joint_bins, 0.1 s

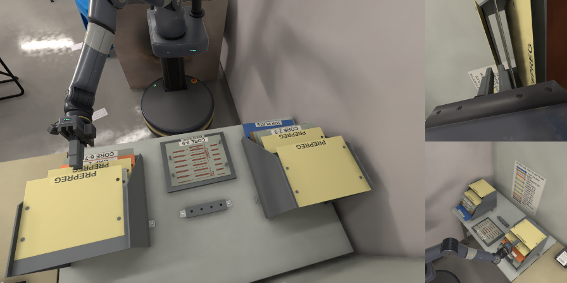R joints 35 68 53 -54 -45 134, 774 -343 242, 100 0 0, 0 0 -100, 12. Torso joints 524. Base. Camera 1041 -71 798, -42 17 -89, 22 97 8

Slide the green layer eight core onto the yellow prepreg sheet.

126 131 121 126 132 131 28 128 128 128 128
